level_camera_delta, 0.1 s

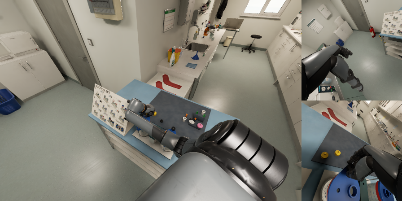R -19 659 507, 0 100 0, 77 0 63, 22, tips 15 27 124, 25 66 125, 6 64 125, -14 42 57. L -577 225 -126, 0 100 0, 62 0 -79, 96, tips 17 13 122, 29 -106 123, 6 -107 125, -18 -107 121. Base. Head -38 45. Camera 826, 0 71 71, 100 0 0

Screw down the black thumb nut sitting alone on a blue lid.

R500501501500454500502t500499500i500502500m500502500r500499501 L501500501500500500500 B500500500 E500500
